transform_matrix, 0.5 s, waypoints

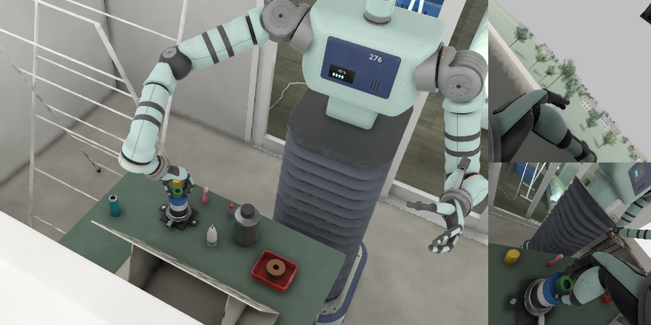R 420 -337 109, 0 -1 -100, -67 74 0, 23, tips 13 22 105, 20 57 106, 5 57 106. L 475 260 406, 64 -75 14, -76 -65 -1, 81, tips 13 10 103, 18 -89 104, 3 -89 105. Base. Camera 1198 174 1188, -64 -27 -72, -44 90 6
right matrix: -0.740 -0.673 -0.004 0.420 -0.672 0.740 -0.005 -0.337 0.006 -0.001 -1.000 0.109; gripper: 0.023; thumb: 0.013 0.022 0.105; index: 0.020 0.057 0.106; middle: 0.005 0.057 0.106
left matrix: -0.100 -0.760 0.642 0.475 0.098 -0.650 -0.754 0.260 0.990 -0.013 0.140 0.406; gripper: 0.081; thumb: 0.013 0.010 0.103; index: 0.018 -0.089 0.104; middle: 0.003 -0.089 0.105
base: 0.000 0.000 0.000

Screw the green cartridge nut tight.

right matrix: -1.000 0.031 -0.001 0.420 0.031 1.000 -0.002 -0.337 0.001 -0.002 -1.000 0.109; gripper: 0.006; thumb: 0.014 0.037 0.100; index: 0.019 0.046 0.104; middle: 0.005 0.050 0.103
left matrix: -0.101 -0.760 0.642 0.475 0.097 -0.650 -0.754 0.260 0.990 -0.013 0.139 0.406
